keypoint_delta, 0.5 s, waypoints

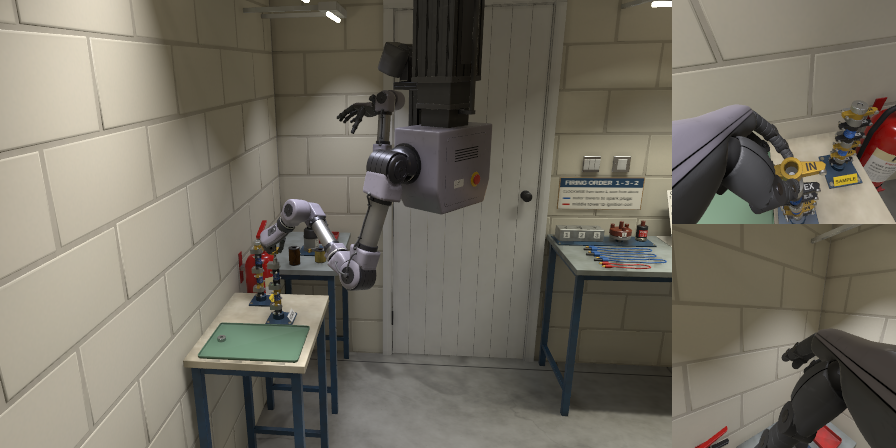R 39 222 2192, -67 74 0, -42 -38 82, 96, tips 15 -12 123, 26 105 124, 5 106 125, -16 106 122, -40 102 103. L -240 632 1813, 5 89 46, 100 -9 5, 11, tips 15 -29 123, 22 -64 125, 5 -45 63, -12 -43 55, -28 -40 51. Base. Camera 912, -1 28 96, 100 2 0

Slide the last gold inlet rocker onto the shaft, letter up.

R499501500 L502522500485501500507499500t502485496i499514495m500500500r500501501l500500500 B500500500
